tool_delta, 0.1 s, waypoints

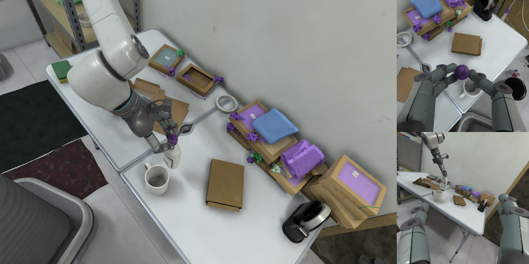R -68 429 -234, 44 7 89, 83 -41 -38, 126, tips 0 -75 146, 12 74 147, -12 74 147. L 14 494 278, 61 79 -3, -5 0 -100, 18, tips 0 17 145, 12 -18 147, -12 -17 147. Camera 1437, 15 84 52, 98 -17 0

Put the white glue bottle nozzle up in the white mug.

R500500500500500500500 L482539485497500504486t500473487i500523490m500521490
